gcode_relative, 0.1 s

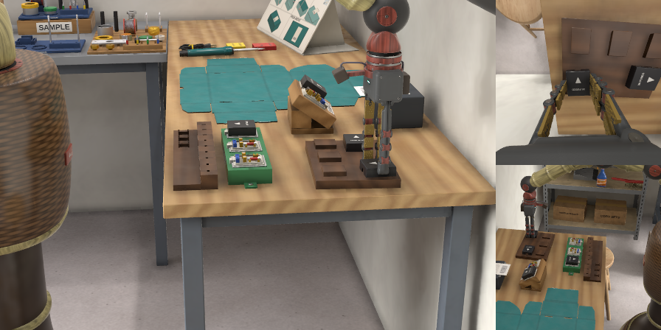R 814 -98 48, 0 0 -100, -12 99 0, 49. Base. Camera 569 -1565 603, 0 93 -36, 100 0 -1

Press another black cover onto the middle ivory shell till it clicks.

G91 G1 X0.0 Y0.0 Z0.0 A0.0 B0.0 C0.0 S39.7
